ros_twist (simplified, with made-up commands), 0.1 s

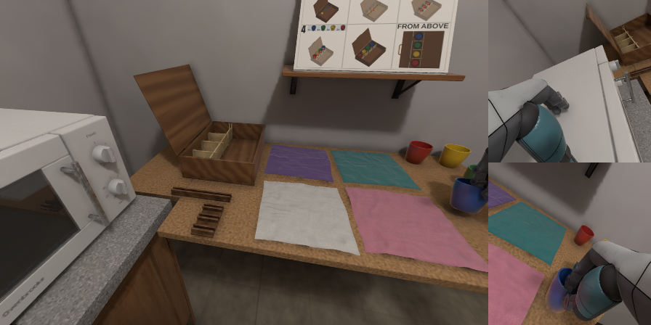R 501 -702 1007, 0 -1 -100, 89 -45 0, 1, tips 22 51 152, 30 70 154, 6 76 154. L 495 428 1213, 0 0 -100, -100 0 0, 119, tips 21 14 152, 30 -130 154, 6 -130 154. Base. Head -12 31. Camera 248 -18 1325, 84 -17 -52, -20 -98 0

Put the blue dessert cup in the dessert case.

right_twist: {linear: {x: 0.015, y: 0.026, z: 0.054}, angular: {x: -0.08, y: -0.18, z: 0.04}}
right_gripper: {position: 0.000}
right_thumb: {thumb_x: 0.005, thumb_y: 0.015, thumb_z: -0.005}
right_index: {index_x: 0.000, index_y: 0.000, index_z: 0.000}
right_middle: {middle_x: 0.000, middle_y: -0.014, middle_z: -0.004}
left_twist: {linear: {x: 0.000, y: 0.000, z: 0.000}, angular: {x: 0.00, y: 0.00, z: 0.00}}
left_gripper: {position: 0.119}
left_thumb: {thumb_x: 0.000, thumb_y: 0.000, thumb_z: 0.000}
left_index: {index_x: 0.000, index_y: 0.000, index_z: 0.000}
left_middle: {middle_x: 0.000, middle_y: 0.000, middle_z: 0.000}
cmd_vel: {linear: {x: 0.000, y: 0.000}, angular: {z: 0.00}}
head: {pan: 0.00, tilt: 0.00}
